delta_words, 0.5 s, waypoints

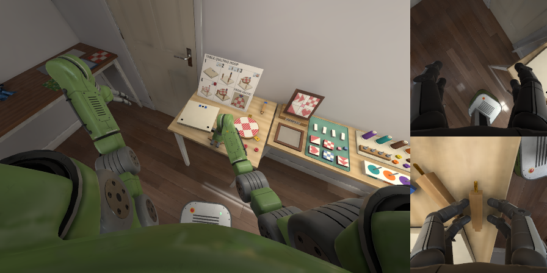R 75 780 432, -9 99 14, -42 9 -90, 32, tips 18 -24 147, 18 24 146, -18 24 147, -18 -25 147. L -438 479 452, -18 92 34, 88 0 47, 126, tips 18 74 147, 18 -74 147, -18 -74 147, -18 74 147. Base. Camera 1649, 0 86 51, 100 0 0

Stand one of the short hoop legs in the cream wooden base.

R right 2 down 1 away 3 tipaway 0 close 15t500509500i500493501m500492500r500509500 L away 1
